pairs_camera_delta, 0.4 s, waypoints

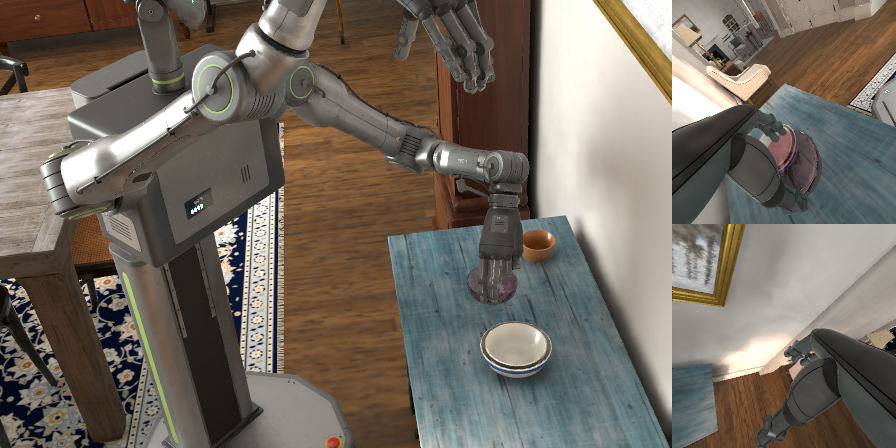R 140 -215 1167, 10 80 59, 73 34 -59, 114, tips 18 -13 147, 25 124 148, 5 125 149, -15 125 145, -33 123 122. L 342 121 1934, 11 81 58, 25 -58 77, 98, tips 18 1 148, 28 -116 149, 7 -112 149, -12 -51 67, -26 -49 60. Camera 2088, -11 -80 -59

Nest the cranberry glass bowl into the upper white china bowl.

R: position x=+0 y=+0 z=+0 | L: position x=+24 y=+68 z=-83 rotation rx=-0.2 ry=+0.2 rz=-0.2 grip=-15 thumb thumb_x=+0 thumb_y=-16 thumb_z=+1 index index_x=-1 index_y=+9 index_z=+1 middle middle_x=+0 middle_y=+7 middle_z=+0 ring ring_x=+0 ring_y=+0 ring_z=+0 little little_x=+0 little_y=+0 little_z=+0
